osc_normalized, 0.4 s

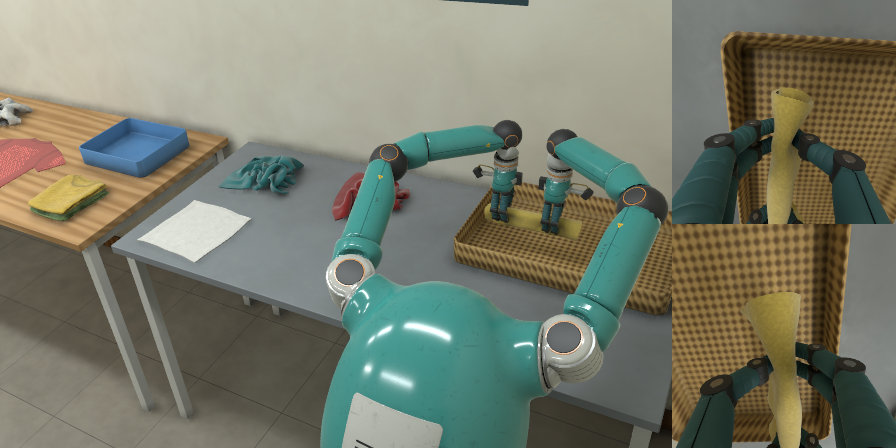R 594 -65 132, 2 1 -100, -100 1 -2, 10, tips 0 -13 144, 12 14 146, -12 14 146. L 595 65 133, 2 0 -100, 100 -1 2, 8, tips 0 13 145, 12 -13 146, -12 -13 147. Base. Camera -851 -400 1153, 68 47 -56, 51 -85 -10

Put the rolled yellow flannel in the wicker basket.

[-0.053, 0.116, -0.206, -0.001, -0.032, 0.002, 0.99, 0.000, 0.000, 0.000, 0.000, 0.000, 0.000, 0.000, 0.000, 0.000, -0.052, 0.115, -0.205, 0.004, -0.043, 0.000, 1.00, 0.000, 0.000, 0.000, 0.000, 0.000, 0.000, 0.000, 0.000, 0.000, 0.000, 0.000, 0.000]
